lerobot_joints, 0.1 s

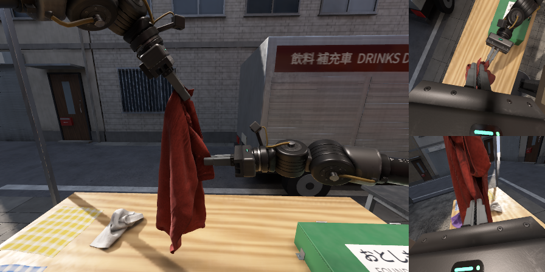R joints 116 41 -105 110 1 12 108, 545 -13 1208, 21 97 -12, 98 -21 0, 3. L joints 157 9 -136 64 -15 70 -69, 557 51 1389, 29 -54 -79, -96 -13 -26, 5. Torso joints 633. Base. Head 0 14. Camera 144 0 1380, 97 0 -24, 0 -100 0
{"right_j1.pos": 116.1, "right_j2.pos": 40.9, "right_j3.pos": -105.2, "right_j4.pos": 110.1, "right_j5.pos": 1.2, "right_j6.pos": 12.2, "right_j7.pos": 108.0, "right_grip.pos": 2, "left_j1.pos": 157.2, "left_j2.pos": 9.5, "left_j3.pos": -136.0, "left_j4.pos": 63.6, "left_j5.pos": -14.7, "left_j6.pos": 70.2, "left_j7.pos": -69.4, "left_grip.pos": 4, "t1.pos": 633.5, "forward.pos": 0.0, "left.pos": 0.0, "turn_left.pos": 0.0, "pan.pos": 0.0, "tilt.pos": 14.0}

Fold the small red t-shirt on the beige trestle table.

{"right_j1.pos": 123.6, "right_j2.pos": 43.5, "right_j3.pos": -106.8, "right_j4.pos": 107.3, "right_j5.pos": -5.9, "right_j6.pos": 21.6, "right_j7.pos": 111.7, "right_grip.pos": 5, "left_j1.pos": 157.2, "left_j2.pos": 9.6, "left_j3.pos": -136.1, "left_j4.pos": 63.8, "left_j5.pos": -14.6, "left_j6.pos": 70.1, "left_j7.pos": -69.5, "left_grip.pos": 0, "t1.pos": 634.4, "forward.pos": 0.0, "left.pos": 0.0, "turn_left.pos": 0.0, "pan.pos": 0.0, "tilt.pos": 14.0}
